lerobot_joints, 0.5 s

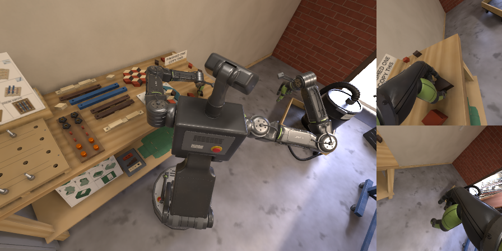R joints 119 99 -80 126 85 -96 40, 331 -433 279, 0 1 -100, 96 -27 0, 29, tips 15 16 124, 15 77 126, 7 43 74, -10 40 66, -22 39 59. L joints 83 17 -99 84 50 -58 64, 567 -16 23, 1 0 -100, -95 31 -1, 18, tips 15 -24 124, 15 -70 126, 6 -43 74, -10 -40 66, -21 -39 59. Torso joints 421. Base. Camera -446 132 889, 61 -7 -79, 6 -99 14
{"right_j1.pos": 119.3, "right_j2.pos": 98.8, "right_j3.pos": -80.1, "right_j4.pos": 126.1, "right_j5.pos": 84.5, "right_j6.pos": -96.1, "right_j7.pos": 39.9, "right_grip.pos": 30, "right_thumb_x.pos": 14.7, "right_thumb_y.pos": 16.4, "right_thumb_z.pos": 124.3, "right_index_x.pos": 14.8, "right_index_y.pos": 77.3, "right_index_z.pos": 125.7, "right_middle_x.pos": 6.6, "right_middle_y.pos": 43.4, "right_middle_z.pos": 73.9, "right_ring_x.pos": -10.1, "right_ring_y.pos": 39.9, "right_ring_z.pos": 65.6, "right_little_x.pos": -21.7, "right_little_y.pos": 39.1, "right_little_z.pos": 59.3, "left_j1.pos": 83.0, "left_j2.pos": 16.7, "left_j3.pos": -99.0, "left_j4.pos": 84.3, "left_j5.pos": 50.2, "left_j6.pos": -57.7, "left_j7.pos": 64.1, "left_grip.pos": 19, "left_thumb_x.pos": 15.3, "left_thumb_y.pos": -24.1, "left_thumb_z.pos": 124.5, "left_index_x.pos": 15.1, "left_index_y.pos": -70.3, "left_index_z.pos": 125.6, "left_middle_x.pos": 6.4, "left_middle_y.pos": -43.5, "left_middle_z.pos": 74.0, "left_ring_x.pos": -9.6, "left_ring_y.pos": -40.0, "left_ring_z.pos": 66.2, "left_little_x.pos": -21.2, "left_little_y.pos": -38.8, "left_little_z.pos": 59.4, "t1.pos": 421.1, "forward.pos": 0.0, "left.pos": 0.0, "turn_left.pos": 0.0}

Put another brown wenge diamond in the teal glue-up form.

{"right_j1.pos": 119.4, "right_j2.pos": 98.7, "right_j3.pos": -79.9, "right_j4.pos": 126.1, "right_j5.pos": 84.7, "right_j6.pos": -96.4, "right_j7.pos": 40.0, "right_grip.pos": 30, "right_thumb_x.pos": 14.8, "right_thumb_y.pos": 16.7, "right_thumb_z.pos": 124.3, "right_index_x.pos": 14.8, "right_index_y.pos": 77.5, "right_index_z.pos": 125.7, "right_middle_x.pos": 6.6, "right_middle_y.pos": 43.4, "right_middle_z.pos": 74.0, "right_ring_x.pos": -10.1, "right_ring_y.pos": 40.0, "right_ring_z.pos": 65.2, "right_little_x.pos": -21.2, "right_little_y.pos": 39.0, "right_little_z.pos": 58.6, "left_j1.pos": 87.6, "left_j2.pos": 19.7, "left_j3.pos": -98.0, "left_j4.pos": 88.5, "left_j5.pos": 55.3, "left_j6.pos": -59.2, "left_j7.pos": 60.9, "left_grip.pos": 2, "left_thumb_x.pos": 16.1, "left_thumb_y.pos": -37.7, "left_thumb_z.pos": 121.2, "left_index_x.pos": 17.0, "left_index_y.pos": -56.5, "left_index_z.pos": 122.4, "left_middle_x.pos": 6.4, "left_middle_y.pos": -43.5, "left_middle_z.pos": 68.7, "left_ring_x.pos": -9.5, "left_ring_y.pos": -39.9, "left_ring_z.pos": 60.9, "left_little_x.pos": -20.6, "left_little_y.pos": -38.8, "left_little_z.pos": 54.2, "t1.pos": 420.0, "forward.pos": 0.0, "left.pos": 0.0, "turn_left.pos": 0.0}
